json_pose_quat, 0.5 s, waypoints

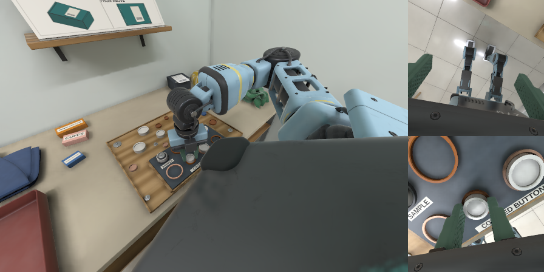R 368 -294 43, 0 1 -100, -66 -75 -1, 31. L 344 122 320, 0 0 -100, 0 -100 0, 110. Base. Head -60 45. Camera 179 -70 436, 36 -61 -71, -86 -51 0
{"right": {"position": [0.368, -0.294, 0.043], "rotation": [0.006, -0.935, 0.355, 0.001], "gripper": 0.031}, "left": {"position": [0.344, 0.122, 0.320], "rotation": [0.000, 1.000, 0.000, 0.000], "gripper": 0.110}, "base": [0.000, 0.000, 0.000], "head": [-1.039, 0.790]}

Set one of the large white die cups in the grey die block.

{"right": {"position": [0.368, -0.294, 0.047], "gripper": 0.046}, "left": {"position": [0.345, 0.122, 0.320]}, "base": [0.000, 0.001, 0.000], "head": [-1.039, 0.788]}
